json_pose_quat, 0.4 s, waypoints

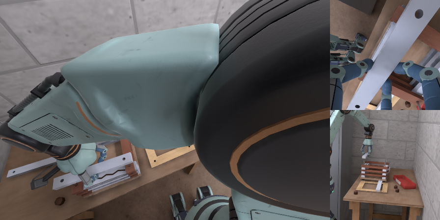R 212 394 220, -2 0 -100, 99 13 -2, 33, tips 0 -30 146, 17 14 144, -18 14 144. Base. Head -13 53. Camera 47 194 681, 59 -13 -80, -22 -98 0
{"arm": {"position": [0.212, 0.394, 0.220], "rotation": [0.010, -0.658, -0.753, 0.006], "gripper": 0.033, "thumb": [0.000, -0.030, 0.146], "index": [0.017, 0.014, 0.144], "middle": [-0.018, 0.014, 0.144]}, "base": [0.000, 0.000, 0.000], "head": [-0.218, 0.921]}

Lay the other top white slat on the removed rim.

{"arm": {"position": [0.267, 0.253, 0.222], "rotation": [0.006, -0.654, -0.756, 0.006], "gripper": 0.019, "thumb": [0.000, -0.020, 0.143], "index": [0.014, 0.008, 0.142], "middle": [-0.014, 0.008, 0.142]}}
